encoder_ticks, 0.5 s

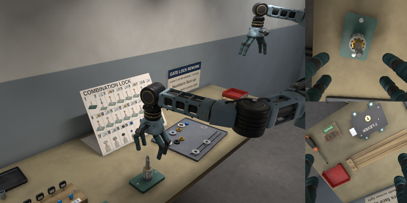R joints 146 33 -125 82 134 -98 -26, 471 -198 379, 0 0 -100, 45 90 0, 112, tips 19 -66 131, 19 66 131, -19 66 131, -19 -66 131. L joints 90 85 -88 71 -90 91 -1, 418 609 137, 3 -1 -100, 97 23 3, 71, tips 18 43 129, 19 -44 130, -19 -45 130, -19 43 128. Torso joints 657. Base. Camera -143 1153 660, 66 -64 -39, -69 -72 2
3710,2418,621,2977,3571,931,1750,112,19,-66,131,19,66,131,-19,66,131,-19,-66,131,3074,3015,1052,2851,1025,3082,2033,71,18,43,129,19,-44,130,-19,-45,130,-19,43,128,657,0,0,2048

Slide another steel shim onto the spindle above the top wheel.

3710,2417,621,2976,3571,931,1750,112,19,-66,131,19,66,131,-19,66,131,-19,-66,131,3030,3046,1061,3199,1029,3059,1875,36,19,26,110,19,-27,111,-19,-27,112,-19,26,111,657,0,0,2048
